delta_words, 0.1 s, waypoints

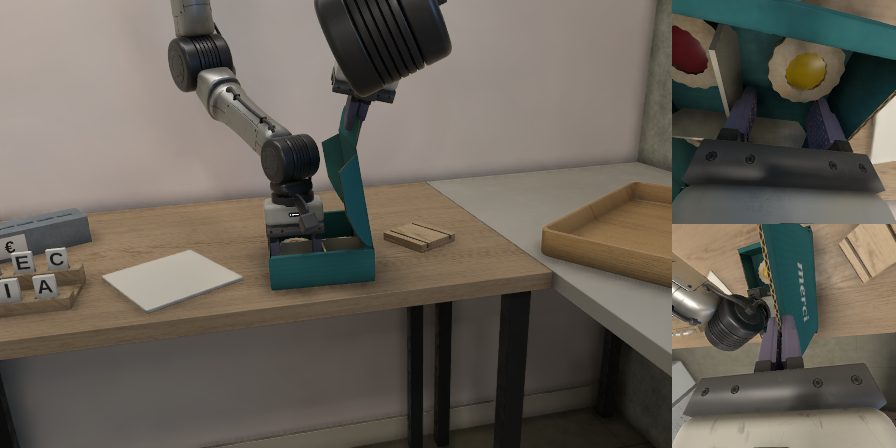R 22 134 923, -27 91 31, 96 24 12, 2. L -83 363 908, 0 100 -1, -99 0 -12, 57. Base. Camera 1181, -1 32 95, 100 4 0

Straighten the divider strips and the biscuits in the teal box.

R left 1 down 1 tipaway 0 close 2 L up 1 ccw 1 open 2 B500500500
